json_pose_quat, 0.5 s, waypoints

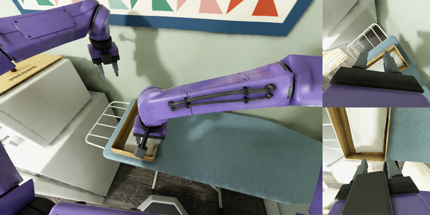R 327 77 993, 4 17 -98, 5 -98 -17, 55. L 561 277 1113, 10 16 -98, 56 -82 -7, 45. Base. Camera 129 8 1402, 66 7 -74, 10 -99 0
{"right": {"position": [0.327, 0.077, 0.993], "rotation": [0.084, -0.996, -0.022, -0.022], "gripper": 0.055}, "left": {"position": [0.561, 0.277, 1.113], "rotation": [0.060, -0.952, -0.291, -0.070], "gripper": 0.045}, "base": [0.000, 0.000, 0.000]}

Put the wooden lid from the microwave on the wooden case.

{"right": {"position": [0.320, -0.019, 1.007], "rotation": [0.047, -0.994, -0.097, -0.012], "gripper": 0.068}, "left": {"position": [0.537, 0.398, 1.196], "rotation": [0.106, -0.864, -0.479, -0.117], "gripper": 0.049}}
